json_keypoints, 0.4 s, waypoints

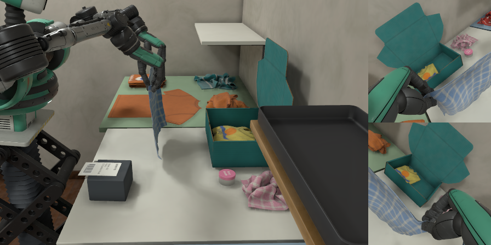R 460 -84 1099, 0 8 -100, 98 21 1, 0, tips 15 38 125, 21 51 126, 5 50 126, -13 47 122, -28 48 109. L 462 150 1098, -1 -19 -98, -97 22 -4, 0, tips 15 -42 125, 22 -51 126, 8 -49 125, -12 -47 122, -28 -49 109. Base. Camera 518 -1116 1418, 4 92 -40, 100 -4 0
{"right": {"points": [460.8, -93.7, 1219.1, 450.6, -86.2, 1099.3, 470.1, -82.0, 1099.6], "thumb": [15.4, 37.6, 125.3], "index": [21.2, 51.2, 125.9], "middle": [5.1, 50.4, 126.0], "ring": [-12.8, 47.2, 121.7], "little": [-28.0, 48.5, 109.4]}, "left": {"points": [462.5, 173.1, 1215.5, 452.0, 152.4, 1097.3, 471.4, 147.9, 1098.1], "thumb": [14.7, -41.8, 125.0], "index": [21.7, -50.7, 125.8], "middle": [7.6, -48.6, 125.0], "ring": [-12.4, -47.3, 121.8], "little": [-28.1, -48.6, 108.7]}, "base": [0.0, 0.0, 0.000]}

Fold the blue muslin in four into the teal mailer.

{"right": {"points": [416.4, -79.4, 1197.7, 405.9, -72.6, 1077.9, 425.6, -69.1, 1078.0], "thumb": [21.0, 79.8, 101.9], "index": [18.4, 26.1, 113.5], "middle": [4.7, 38.4, 119.2], "ring": [-12.7, 47.4, 121.7], "little": [-27.9, 49.2, 109.4]}, "left": {"points": [417.9, 184.8, 1195.6, 406.9, 165.9, 1077.2, 426.7, 162.2, 1077.6], "thumb": [20.6, -81.9, 101.7], "index": [18.6, -26.5, 113.7], "middle": [4.7, -38.1, 119.0], "ring": [-12.4, -47.7, 121.8], "little": [-28.0, -48.5, 108.7]}, "base": [-0.1, 0.1, 0.000]}
